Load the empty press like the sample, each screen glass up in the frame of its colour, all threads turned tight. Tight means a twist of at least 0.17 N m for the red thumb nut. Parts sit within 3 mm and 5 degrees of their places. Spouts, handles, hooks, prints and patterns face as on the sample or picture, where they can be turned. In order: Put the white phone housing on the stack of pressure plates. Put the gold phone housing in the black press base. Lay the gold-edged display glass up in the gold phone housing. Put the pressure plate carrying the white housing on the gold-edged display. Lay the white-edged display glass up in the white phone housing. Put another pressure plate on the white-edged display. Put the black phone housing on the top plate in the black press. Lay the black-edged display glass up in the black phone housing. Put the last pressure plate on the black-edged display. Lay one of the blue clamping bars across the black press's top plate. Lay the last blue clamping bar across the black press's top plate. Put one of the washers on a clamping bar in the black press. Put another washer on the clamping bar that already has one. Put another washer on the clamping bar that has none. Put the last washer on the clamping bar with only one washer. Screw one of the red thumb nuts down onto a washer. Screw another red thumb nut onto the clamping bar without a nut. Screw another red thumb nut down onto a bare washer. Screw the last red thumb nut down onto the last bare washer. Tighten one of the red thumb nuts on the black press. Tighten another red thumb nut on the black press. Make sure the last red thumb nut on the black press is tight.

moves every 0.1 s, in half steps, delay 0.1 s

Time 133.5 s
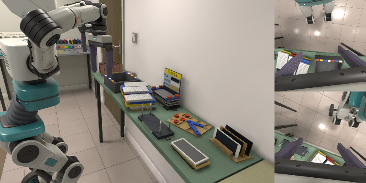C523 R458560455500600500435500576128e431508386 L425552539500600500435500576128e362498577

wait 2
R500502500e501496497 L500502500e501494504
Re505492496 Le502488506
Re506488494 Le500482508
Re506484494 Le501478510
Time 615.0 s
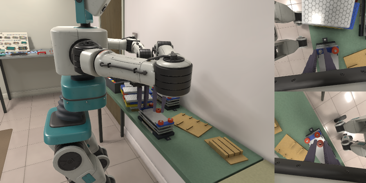C523 R525593429500600500402500522023e521531354 L508607463500600500590500545023e492537536

hold
hold
hold
hold
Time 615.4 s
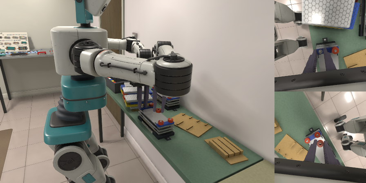C523 R525593429500600500402500522023e521531354 L508607463500600500590500545023e492537536

hold
hold
hold
hold
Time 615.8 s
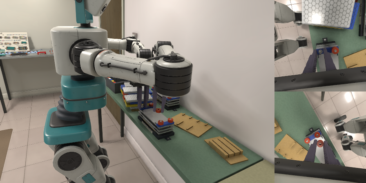C523 R525593429500600500402500522023e521531354 L508607463500600500590500545023e492537536

hold
hold
hold
hold
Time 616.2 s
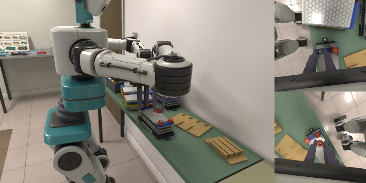C523 R525593429500600500402500522023e521531354 L508607463500600500590500545023e492537536

hold
hold
L500504500
hold
L500506500
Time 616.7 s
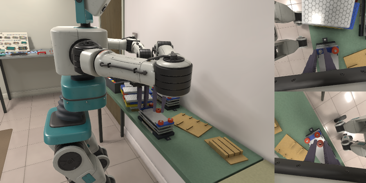C523 R525593429500600500402500522023e521531354 L508607463500600500590500545023e492537536

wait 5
L500508500
L500510500
L500512500
L500514500
hold
hold
L500516500
L500518500
L500520500
L500522500
hold
hold
L500516500
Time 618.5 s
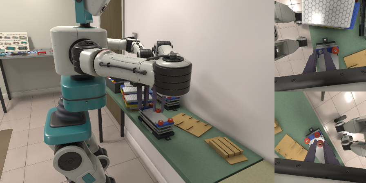C523 R524593429500600500402500522023e521531354 L508607463499600500590501545023e492538536

L500510500
L500504500
L500498500
hold
L500498500
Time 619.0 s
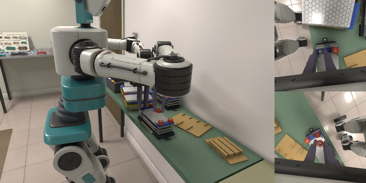C523 R525594429500600500402500522023e521531354 L508606463499600500590501545023e492537536

hold
hold
L500480500
R499500504 L501456502
R489498524500492500500 L498436507e499462511
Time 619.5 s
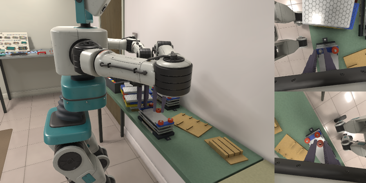C523 R525593429500600500402500522023e521531354 L508605463500600500590500545023e492536536

R475496549500482500500 L492428521e494456521
R464494574500474500500 L479442553e481468554
R457492591500468500500 L465466584
R454492596500464500500 L457484605
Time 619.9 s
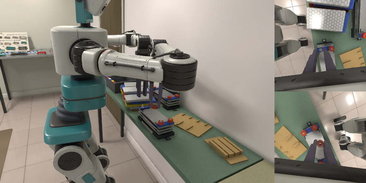C523 R520593439500600500401500510023e527530364 L506591468500600500590500545023e490529542

R455490593502466499500 L454490615
R460494581502472499500e523490595 L452492615
R469496562502478499500e514492571 L452492615
R483498534503486501500e505498536 L452494617
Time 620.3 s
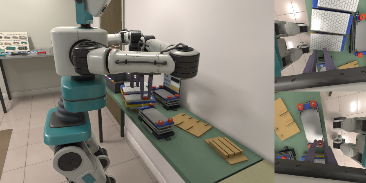C523 R510591458500600499401500486023e535529388 L496588492501600500589500545023e477528564

Re500502508 L452494617
L452492617
L452492617
L452492617
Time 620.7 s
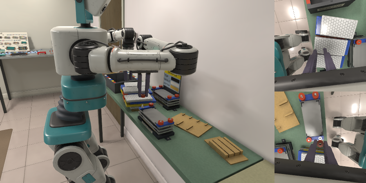C523 R508590463500600501402500480023e536529393 L486586517501600499589500545023e452529584

L452492617
L454492617
L455492612
L463494591
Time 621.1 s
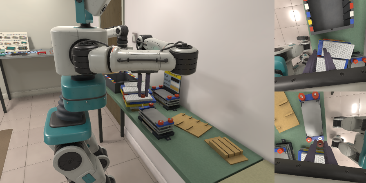C523 R508590463500600501402500480023e536529392 L475584542500600499590500545023e420530592

L474496565
L487498533
L495500512
L501500502
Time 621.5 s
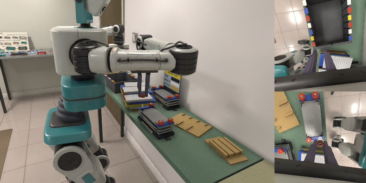C523 R508591463500600500402500480023e536529392 L469583557500600499590500544023e403530590

hold
hold
hold
R500522500
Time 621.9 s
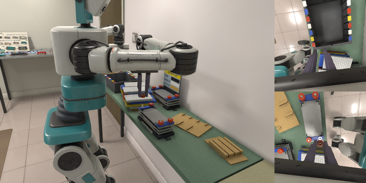C523 R508591463500600500402500480023e536529392 L469583557500600500590500545023e403530590

R500546500
R500550500
R498540501501502502500
R500528500
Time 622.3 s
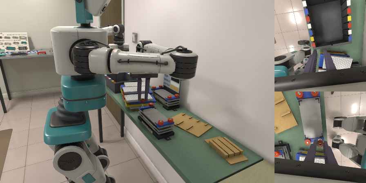C523 R508598463500600500402500480023e536533392 L469583557500600500590500545023e403530590

R500520500500500500500
R500510500
hold
hold
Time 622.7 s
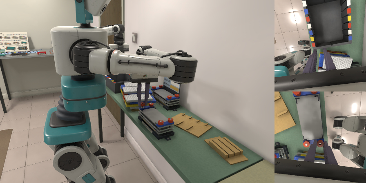C523 R508603463499600500402499480023e536535392 L469583557500600500590500545023e403530590

R500504500
R500508500
R500510500
R500510500500506500500
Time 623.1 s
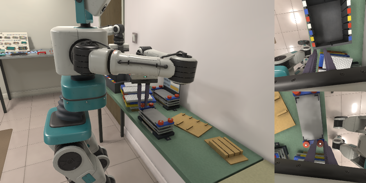C523 R508604463499600500402499480023e536536392 L469583557500600500590500545023e403530590

R500506500500532500500
R500502500500564500500
R500502500500592500500
R500502500500608500500e499502503
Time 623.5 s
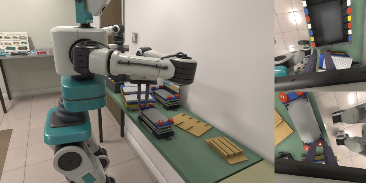C523 R508605463499600501401499513023e535537392 L469583557500600500590500545023e403530590

R500502500500616500500
R500502500500618500500
R500502500500618500500
R500502500500618500500
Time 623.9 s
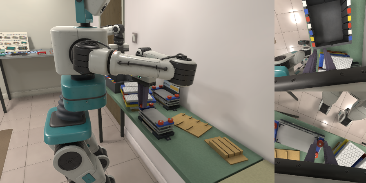C523 R508605463500600501446499584023e535538392 L469583557500600500590500545023e403530590

R500502500500618500500
R501502502500616500500e501504502
R501502502500616500500
R501502502500618500500
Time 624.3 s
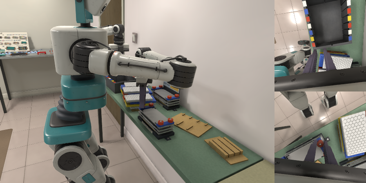C523 R508605463501600501530499596023e535540392 L469583557500600500590500545023e403530590

R501502502500618500500
R500502500500618500500
R500502500500618500500
R500502500500616500500
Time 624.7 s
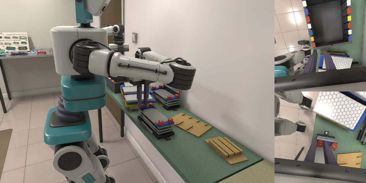C523 R508605463501600500593499538023e535542393 L469583557500600500589500545023e403530590

R502502499500616500500
R502502499500618500500e499508498
R502502499500618500500
R502502499500618500500
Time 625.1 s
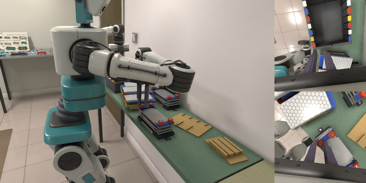C523 R508605463500600499588499453023e535544393 L469583557500600500590500545023e403530590

R500502500500618500500
R500502500500616500500
R500502500500616500500
R500502500500618500500
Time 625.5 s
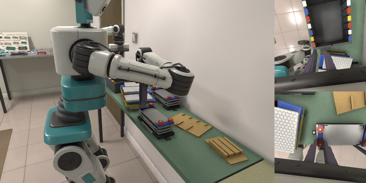C523 R508605463500600499520499402023e534547393 L469583557500600500590500545023e403530590

R500502500500618500500e497508499
R499502498500614500510
R499502498500602500507
R500502500498580501500
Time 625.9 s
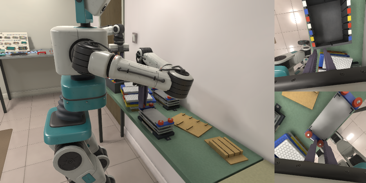C523 R508605463499600500439499421027e534549393 L469583557500600500590500545023e403530590

R500502500500540500500
R500500500500500500500
R502500499500462500500
R500500500500434500500
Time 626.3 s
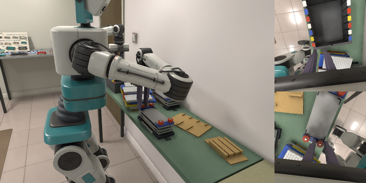C523 R508605463499600500425499434030e533550393 L469583557500600500590500545023e403530590

R500500500500410500500
R501500502500392500500
R501498502500386500500
R500498500500384500500
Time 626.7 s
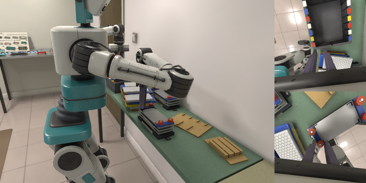C523 R508605463500600499485499401030e534548393 L469583557500600500590500545023e403530590

R500500500500384500500
R500500500500384500500
R500500500500384500500
R500500500501384502500
